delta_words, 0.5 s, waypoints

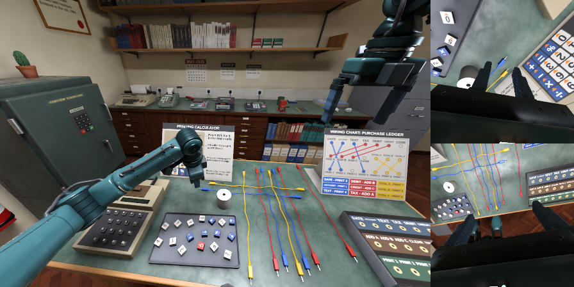R 325 119 321, 0 100 0, 100 0 -7, 110. L -76 401 407, -1 96 26, -35 -25 90, 41. Base. Camera 1316, 0 51 86, 100 0 0

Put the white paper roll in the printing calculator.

R right 0 L right 23 down 3 near 6 tipnear 3 cw 6 tipright 9 open 35
